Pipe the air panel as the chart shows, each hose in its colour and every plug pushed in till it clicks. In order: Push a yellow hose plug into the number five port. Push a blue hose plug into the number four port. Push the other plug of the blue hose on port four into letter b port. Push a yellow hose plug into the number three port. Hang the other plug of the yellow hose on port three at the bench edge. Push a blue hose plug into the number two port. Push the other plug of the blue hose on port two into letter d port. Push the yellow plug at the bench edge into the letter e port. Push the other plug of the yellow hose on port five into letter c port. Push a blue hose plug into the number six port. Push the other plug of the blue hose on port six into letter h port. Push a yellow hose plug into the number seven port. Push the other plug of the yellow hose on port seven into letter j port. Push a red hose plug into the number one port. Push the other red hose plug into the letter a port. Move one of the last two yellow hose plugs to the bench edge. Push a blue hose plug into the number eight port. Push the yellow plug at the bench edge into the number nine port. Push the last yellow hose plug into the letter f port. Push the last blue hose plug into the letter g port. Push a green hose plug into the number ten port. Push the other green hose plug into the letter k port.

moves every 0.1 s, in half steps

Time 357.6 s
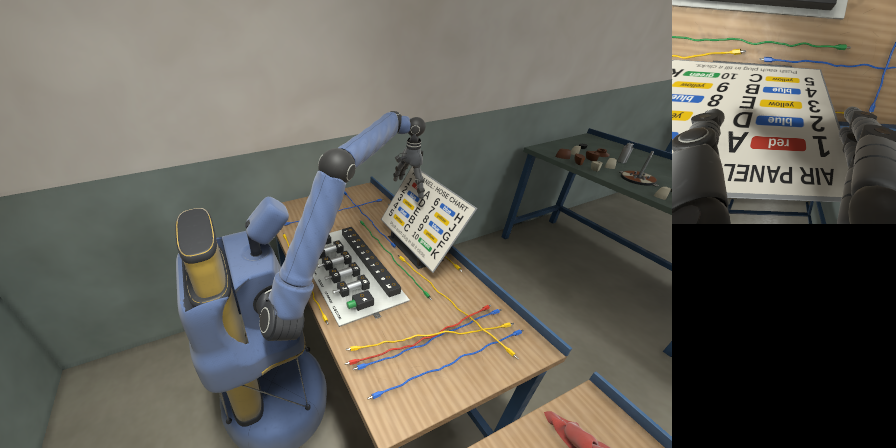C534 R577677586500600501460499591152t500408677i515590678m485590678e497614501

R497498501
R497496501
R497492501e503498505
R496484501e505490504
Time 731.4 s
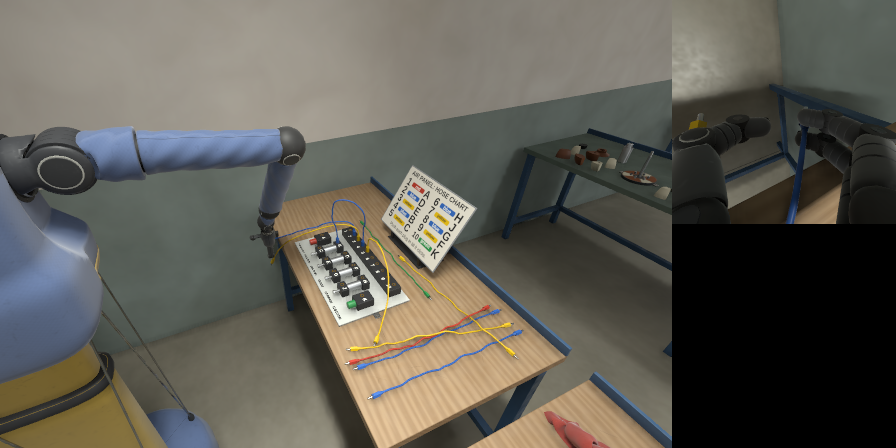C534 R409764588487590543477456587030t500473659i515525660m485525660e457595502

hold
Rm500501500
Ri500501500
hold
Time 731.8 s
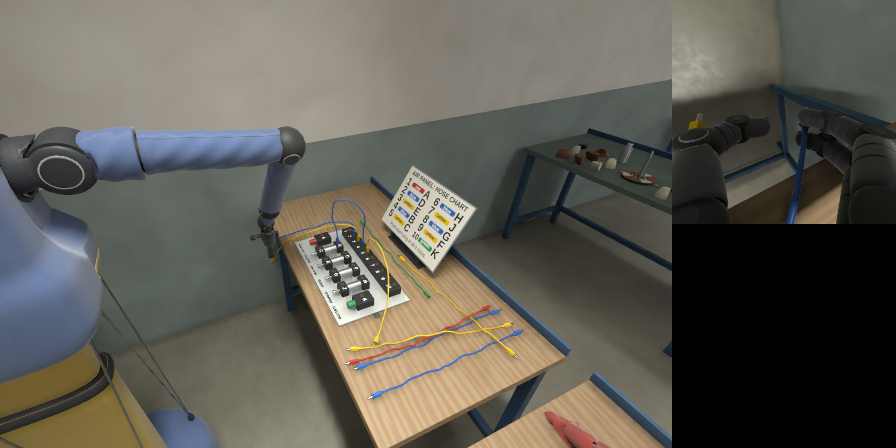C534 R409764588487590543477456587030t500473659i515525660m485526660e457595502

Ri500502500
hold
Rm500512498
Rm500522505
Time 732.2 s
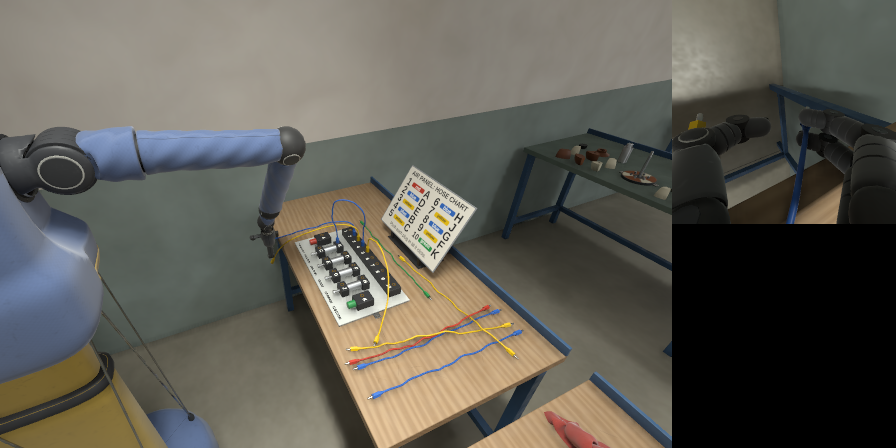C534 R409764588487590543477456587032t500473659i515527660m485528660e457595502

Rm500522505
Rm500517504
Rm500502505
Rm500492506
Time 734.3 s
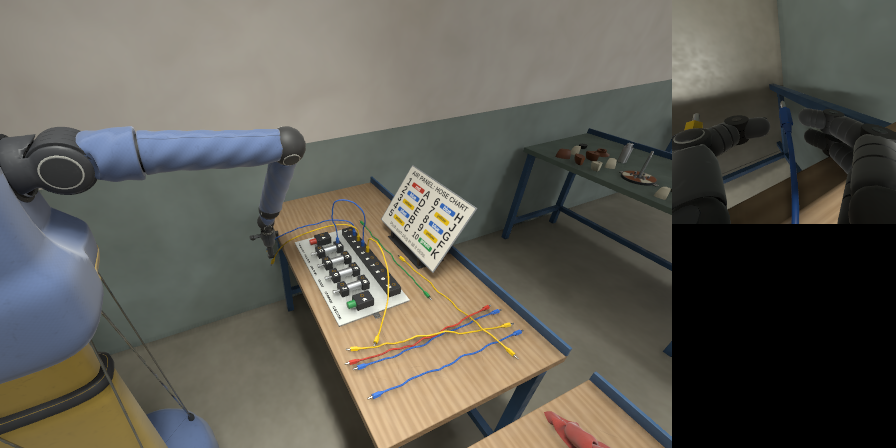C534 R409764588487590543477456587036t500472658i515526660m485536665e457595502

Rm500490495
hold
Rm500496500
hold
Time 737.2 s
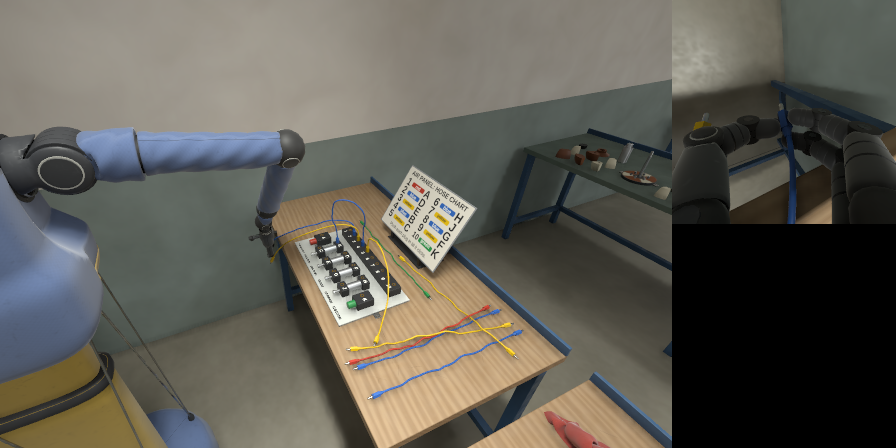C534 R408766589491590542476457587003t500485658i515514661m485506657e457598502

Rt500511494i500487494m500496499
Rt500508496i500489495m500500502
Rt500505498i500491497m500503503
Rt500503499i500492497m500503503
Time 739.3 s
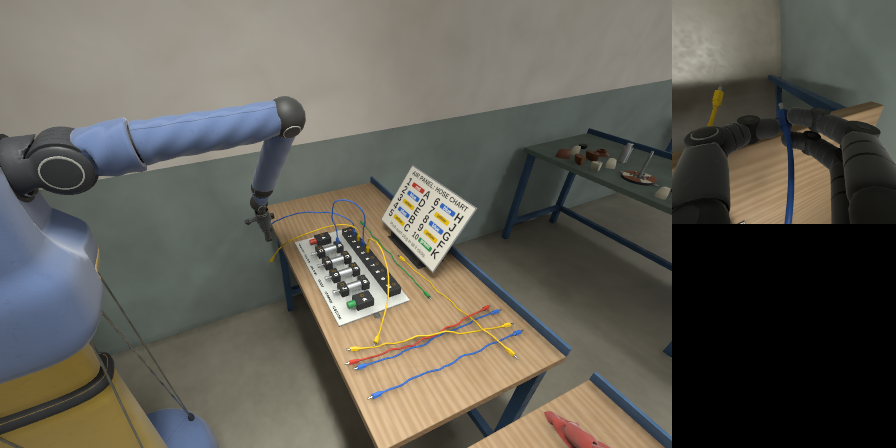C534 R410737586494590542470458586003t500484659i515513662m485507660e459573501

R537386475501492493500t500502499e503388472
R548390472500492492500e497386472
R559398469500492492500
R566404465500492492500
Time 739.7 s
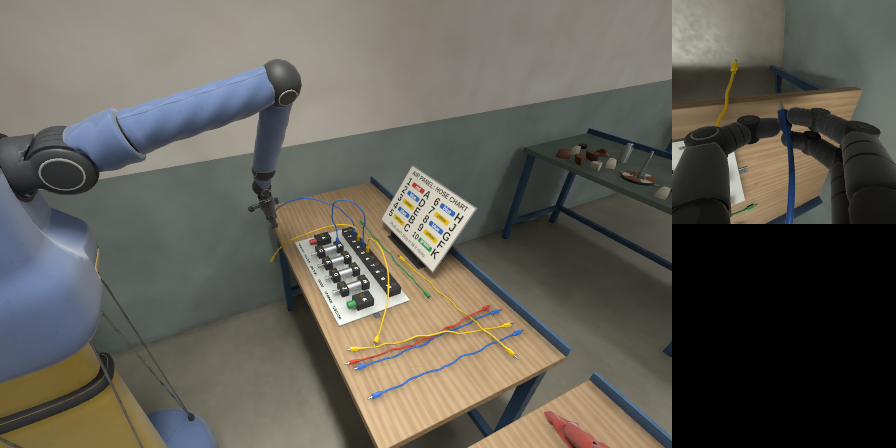C534 R421715581497590543463459583003t500484659i515513662m485508660e458547495

R568406466500492492500
R562400472500492492500
R554394475501492490500
R550390479500490489500
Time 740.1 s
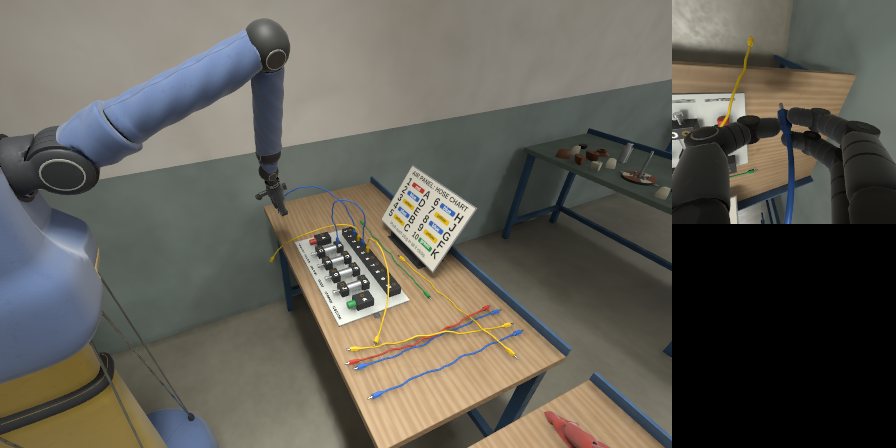C534 R433695575501590544455462581003t500484659i515513662m485508660e453523487

R552394476500490489500
R564404470500492489500
R578422462500492492500e470428462
R591438455499490490500
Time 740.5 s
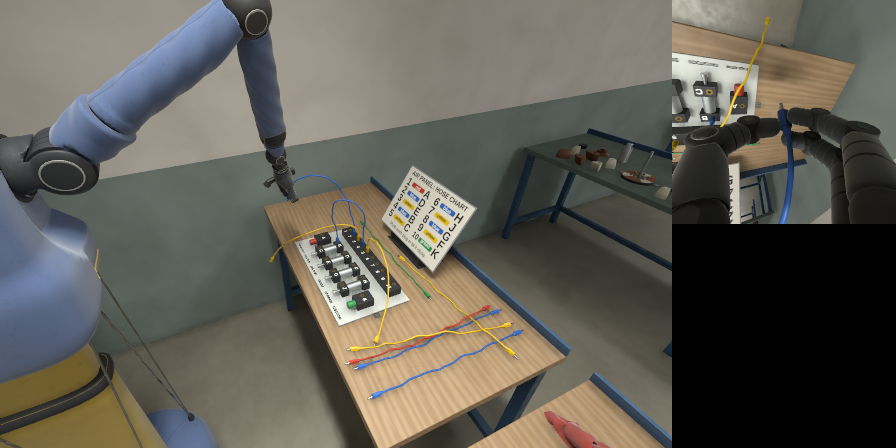C534 R448677569505590544447465578003t500484659i515513662m485508660e446504478

R598454451500490489500
R600464448500490489500
R605474446500490489500
R603482445500492489500e501496484
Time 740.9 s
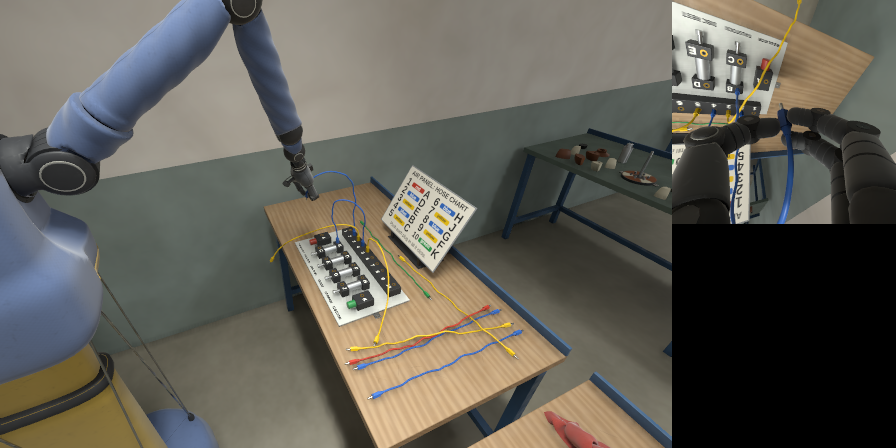C534 R469670559509589544439470573003t500484659i515513662m485508660e443496471

R605490443500492489500e507506490
R605498443500492489500e514516494
R603512445500492489500e523530500
R599530446500492489500e530546507
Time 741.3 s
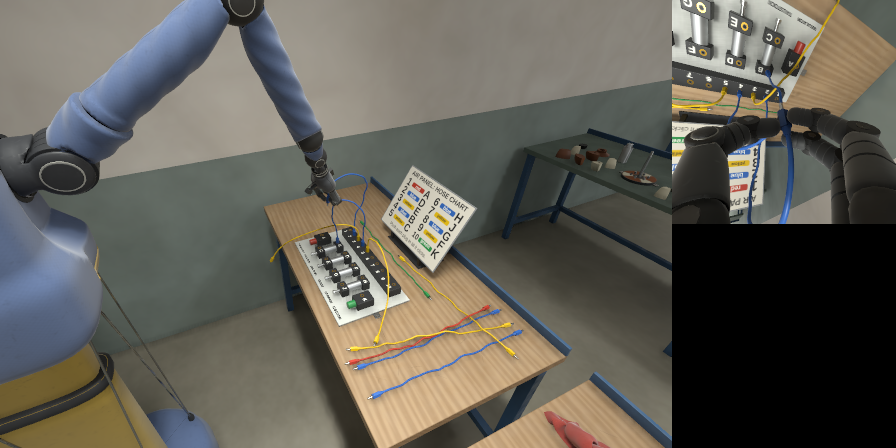C534 R491672547513589545432475569003t500484659i515513662m485508660e444496468

R586552453500492489500e538564516
R566578465500494492500e545582525
R545598475500494492500
R525612483499494490500
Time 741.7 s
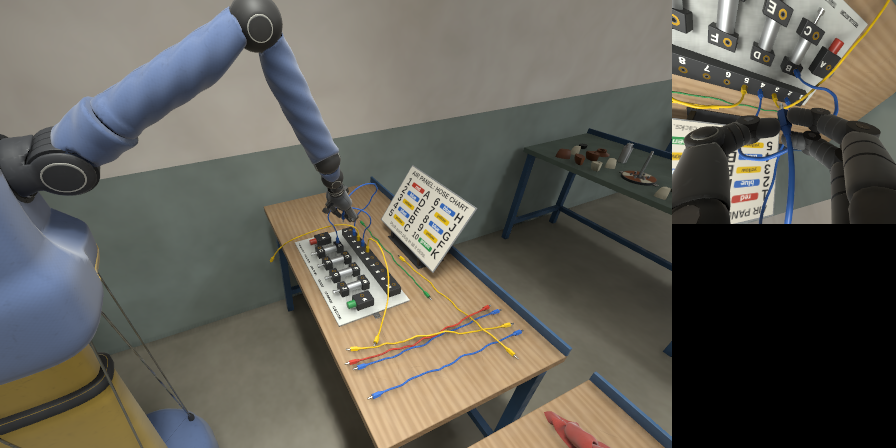C534 R505689541515588545428479566003t500484659i515513662m485508660e452510471

R510616490499496490500
R501618496500496492500
R497608497500496492500
R497592497
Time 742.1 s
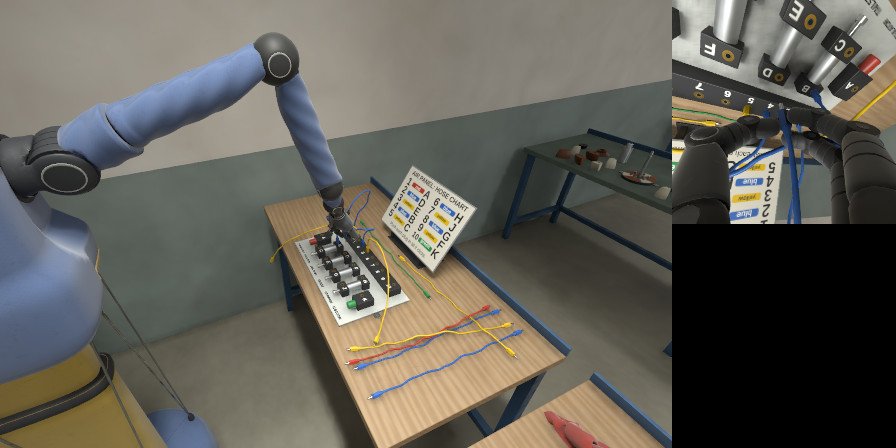C534 R506711540518587545425483563003t500484659i515513662m485508660e459530479

R496570499500498494500
R496550499
R496530499
hold
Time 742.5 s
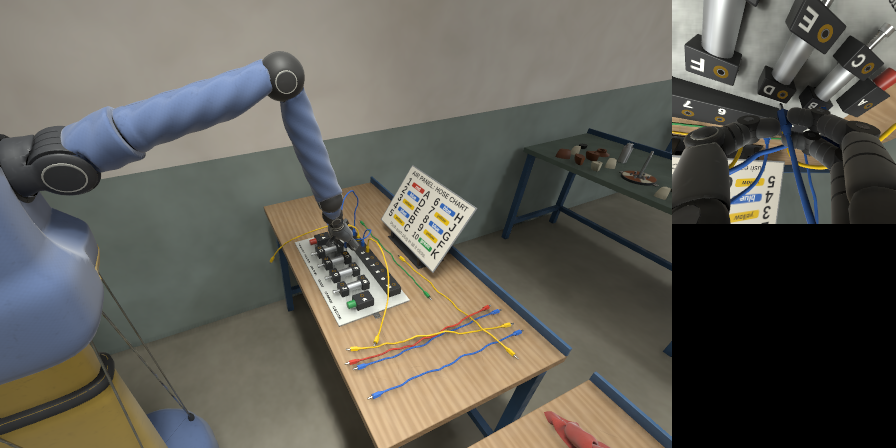C534 R506723540519587546424484563003t500484659i515513662m485508660e462541483

hold
hold
R499498499
hold
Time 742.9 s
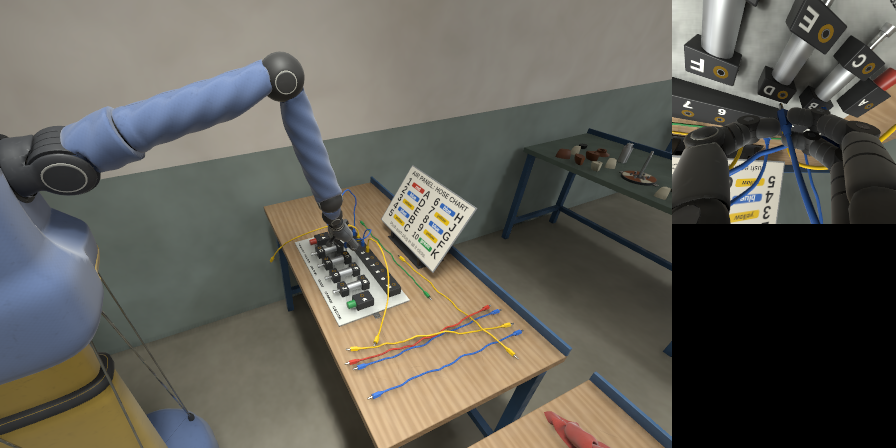C534 R506723540520587546424484563003t500484659i515513662m485508660e462541483

R499500499
hold
hold
hold
hold
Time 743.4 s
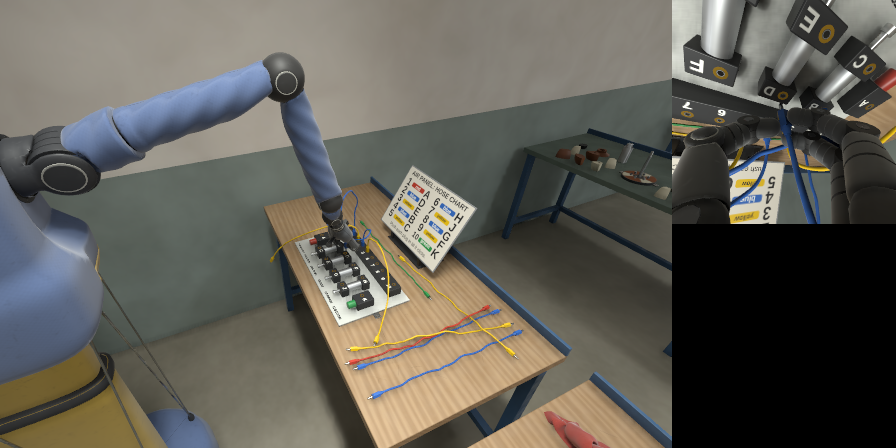C534 R506723540520587546424484563003t500484659i515513662m485508660e462541483

hold
hold
R494506500507500504500
R490514499513500510500
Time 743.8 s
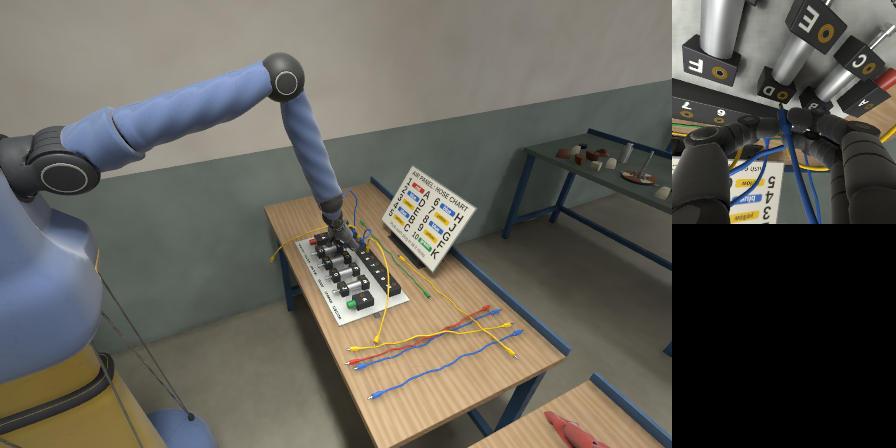C534 R506724540519586547424483562003t500484659i515513662m485508660e462542483

R493512496511500508500
hold
hold
hold
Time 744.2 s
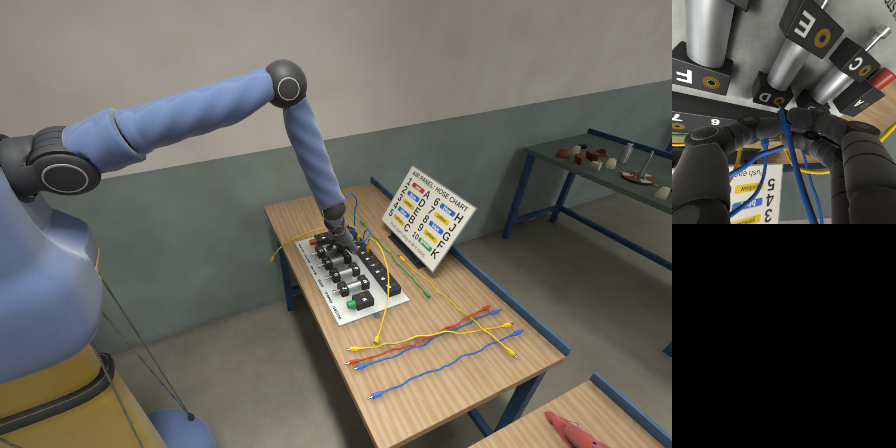C534 R505726540515585551425477561003t500484659i515513662m485508660e463546483

hold
hold
hold
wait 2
R499500499499500501500
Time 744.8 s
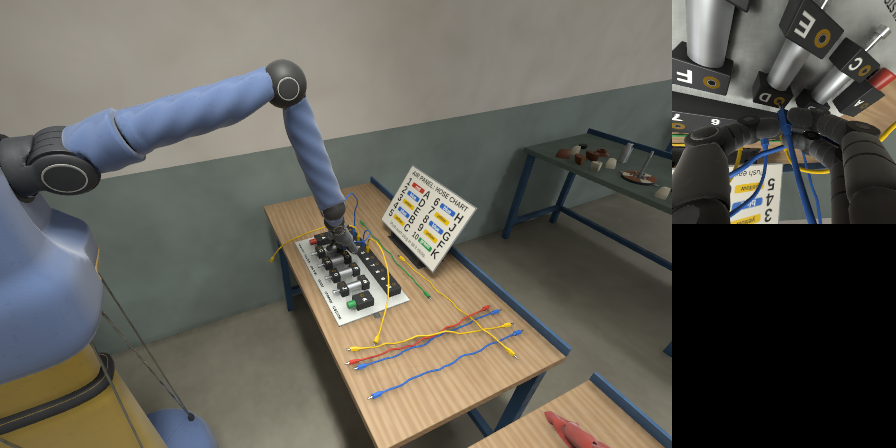C534 R505726540516585551425477561003t500484659i515513662m485508660e463546483

R499506499
R500508500
R499506501
R500502503
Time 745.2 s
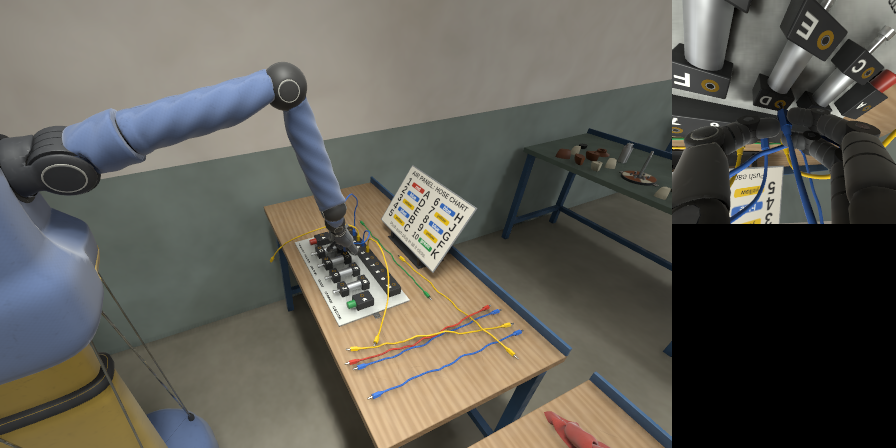C534 R505727540515585551425477561003t500484659i515513662m485508660e463547484

R499502501
R500502500
R499502499
hold
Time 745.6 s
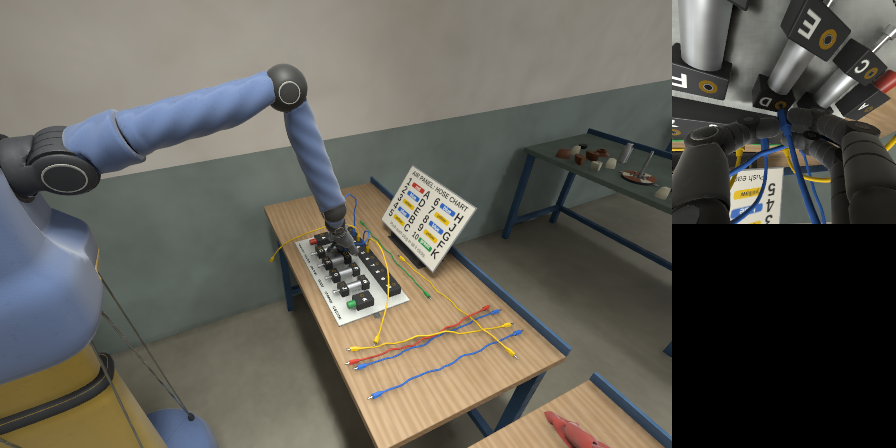C534 R505728540515585551425477561003t500484659i515513662m485508660e463548484

hold
hold
hold
hold
hold
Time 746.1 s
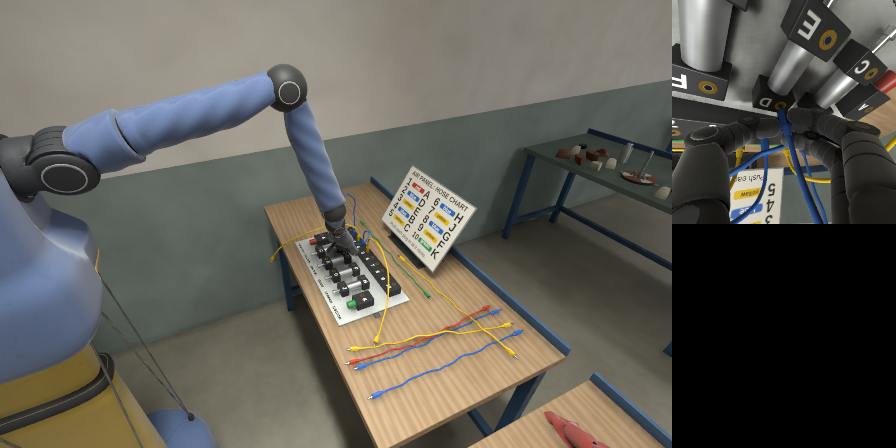C534 R505729540515585551425477561003t500484659i515513662m485508660e463548484

Rt500504498i500494497m500499499
Rt500508496i500491495m500496498
Rt500511493i500488493m500493496
Rt500512493i500487493
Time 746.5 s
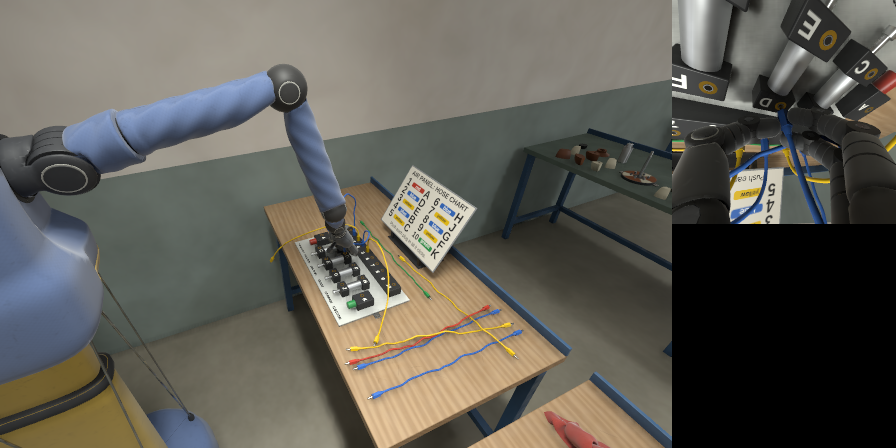C534 R505729540515585551425477561002t500485659i515513662m485505658e463548484

Rm500495497
hold
R500500500t500512493i500486492
R499504501
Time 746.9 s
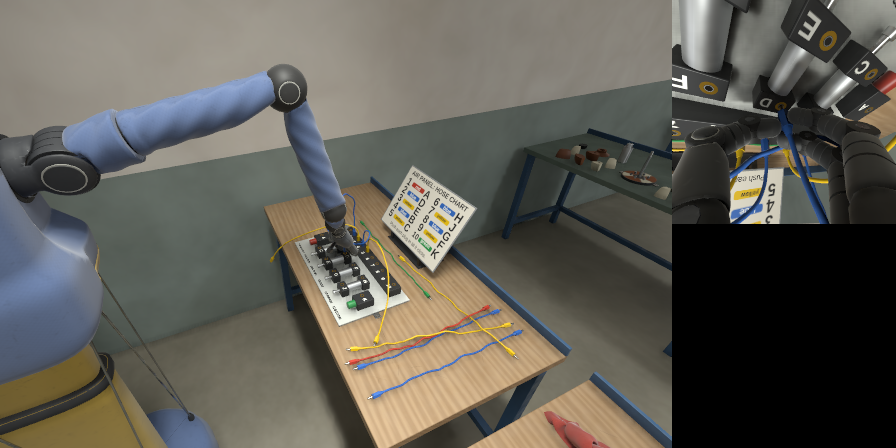C534 R505729540515585551425477561000t500486659i515514663m485502657e463549484

R499508501
R499510501
R497510500
hold
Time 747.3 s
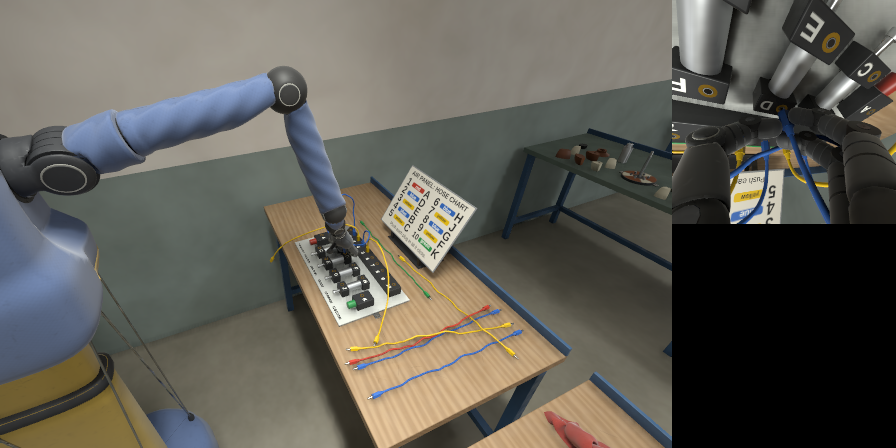C534 R505730540515585550425477561000t500486658i515514663m485502656e463550485

hold
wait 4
R497500500t500509495i500486493m500499500
R499498499t500503497i500493495m500506502
Rt500496500i500501497m500514504
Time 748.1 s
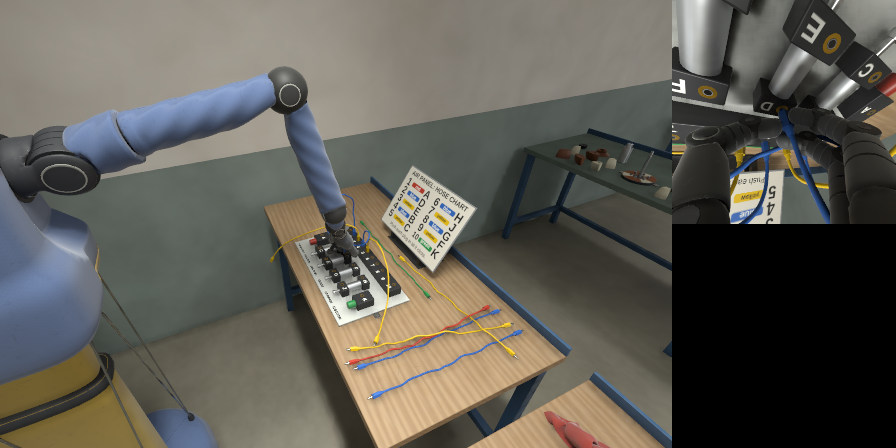C534 R505730540515585551425477561000t500486658i515514662m485503656e463550485

Rt500494501i500504498m500516504
R499490501501500504500t500493501i500504498m500516504
R500484506503498508500t500496501i500504499m500513503
R501480507504496510500t500499500i500502499
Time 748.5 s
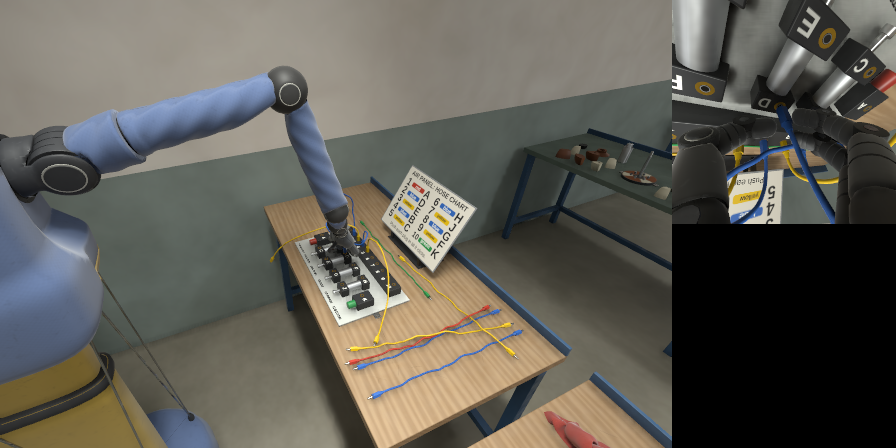C534 R506729541511585552425473560018t500480659i515519660m485521661e463550485

R499482507506496511500m500505501
R499488504m500502500
Ri500499501
Rm500499500
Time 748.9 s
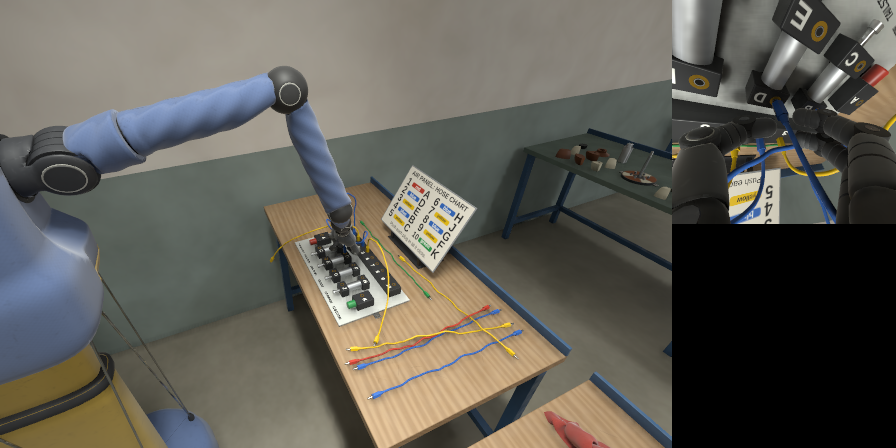C534 R505727542507584554425469559019t500480659i515519660m485523661e463550484

Rm500498500
Rt500504500i500496500m500496500
Ri500495500m500495500
Rt500504500i500495500m500494500
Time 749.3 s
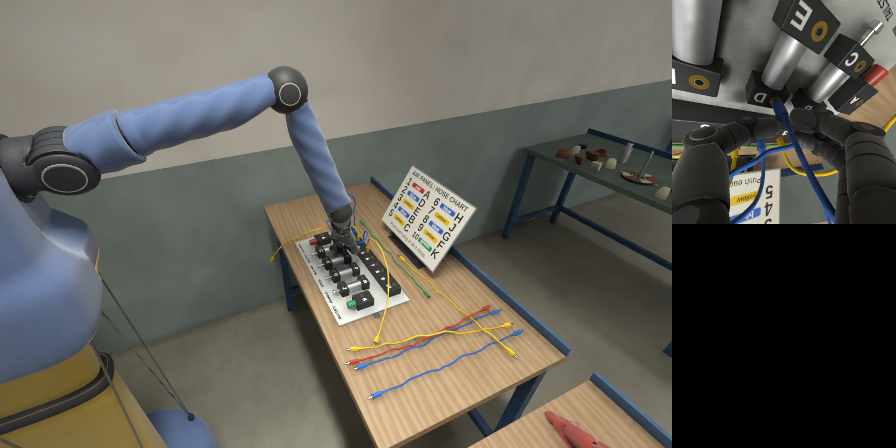C534 R505727542507584554425469559011t500483659i515515660m485519661e463550484

Rt500503500i500495500m500494500
Rt500503500i500494500m500494500
Rt500503500i500500499m500494500
Rt500499499m500494499
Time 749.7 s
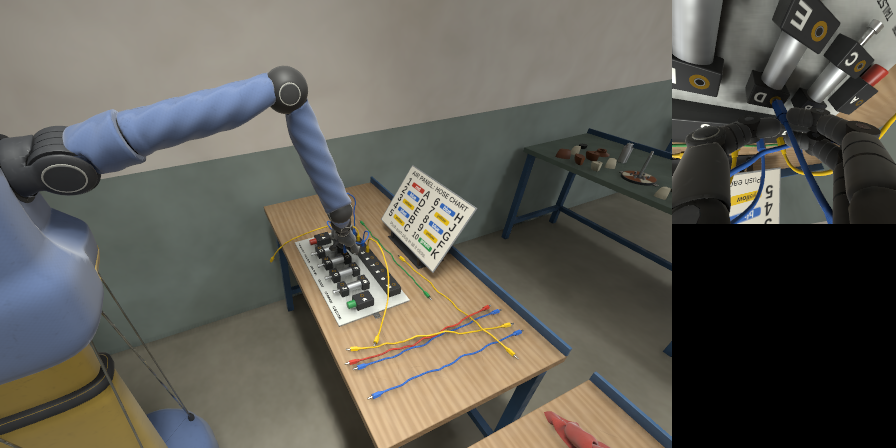C534 R505727542507584554425469559004t500485659i515513661m485511660e463549484

Rt500498499m500495500
Rm500495500
Rm500495500
Rt500501500m500500499
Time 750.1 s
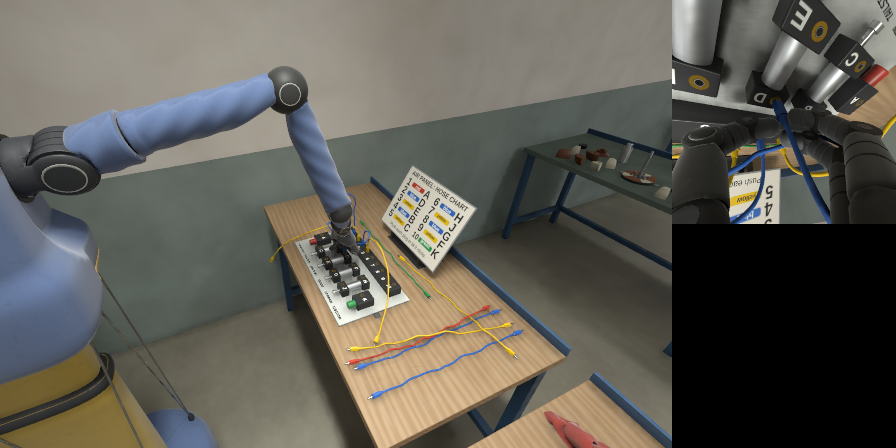C534 R505727542507584554425469559003t500483658i515513660m485505660e463550484

Rt500509495i500494497m500495496
Rt500504500i500497500m500498500
Rt500501500i500500501m500501501
Rt500508496i500493497m500496498
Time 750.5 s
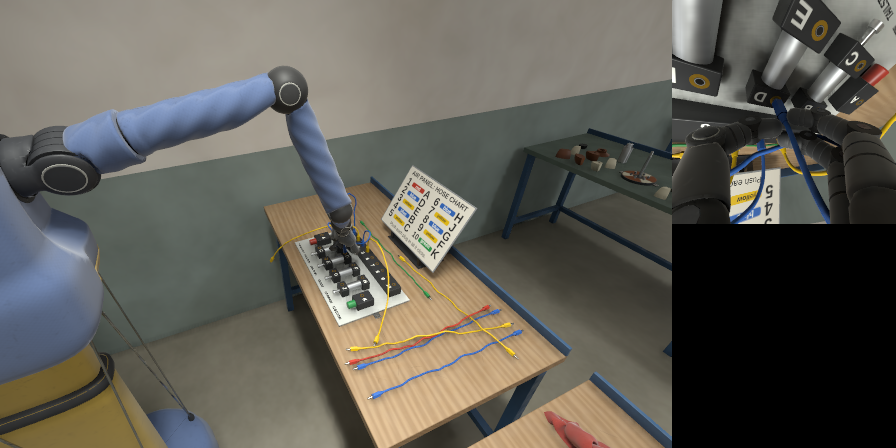C534 R506727542507584554425469559000t500486658i515512660m485503659e463549484

Rt500512493i500489494m500492495
Ri500490495m500493496
Rt500511494i500489495m500494497
Rm500494497
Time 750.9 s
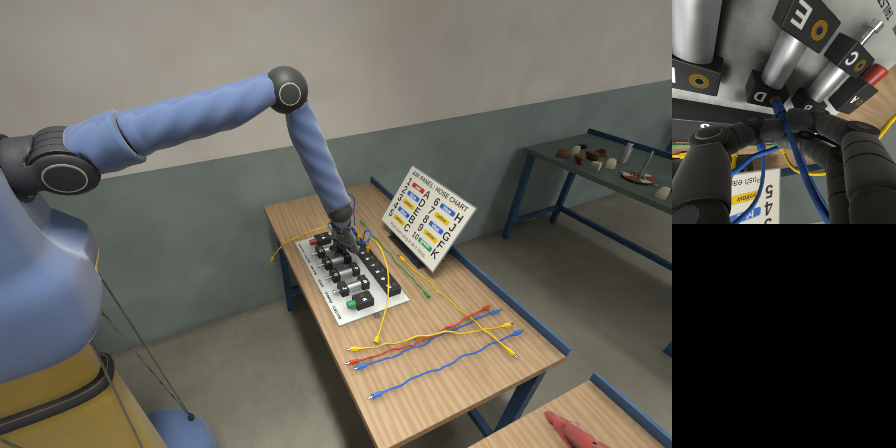C534 R506727542507584554425469559000t500490657i515511660m485500657e463549484

R501502496t500510494i500489494m500493497
R504508493t500511494i500488494
R504514493t500511493m500493496
R501520496t500511493i500487494m500492496
